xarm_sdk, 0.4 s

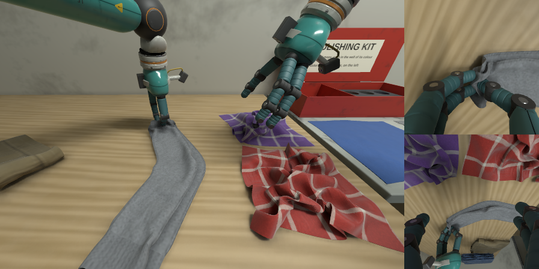R 484 -110 949, -1 48 -88, -100 0 1, 125, tips 0 -72 146, 12 71 146, -12 71 147. L 584 121 860, 13 7 -99, -88 -45 -15, 0, tips 0 15 144, 12 -1 145, -12 1 146. Base. Head 0 33. Camera 197 0 1055, 84 0 -54, 0 -100 0
right.set_servo_cartesian([483.6, -109.9, 948.9, 179.5, 28.4, -90.2])
right.set_gripper_position(844)
right.move_thumb(0.0, -71.8, 145.8)
right.move_index(11.5, 70.5, 146.4)
right.move_middle(-11.5, 70.5, 146.6)
left.set_servo_cartesian([583.5, 120.5, 859.9, -171.3, 0.1, -62.9])
left.set_gripper_position(0)
left.move_thumb(0.0, 15.0, 144.2)
left.move_index(11.5, -1.2, 145.5)
left.move_middle(-11.5, 0.6, 145.7)
base.move(0.0, 0.0, 0.0)
head.move(0.0, 33.0)

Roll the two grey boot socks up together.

right.set_servo_cartesian([483.6, -109.8, 948.2, 179.5, 28.4, -90.2])
right.set_gripper_position(843)
right.move_thumb(0.0, -72.0, 145.2)
right.move_index(11.5, 71.1, 146.7)
right.move_middle(-11.5, 70.5, 146.7)
left.set_servo_cartesian([573.5, 114.7, 873.1, -159.1, 0.3, -62.4])
left.move_thumb(0.0, -13.9, 127.8)
left.move_index(11.5, 19.9, 132.4)
left.move_middle(-11.5, 23.4, 131.3)
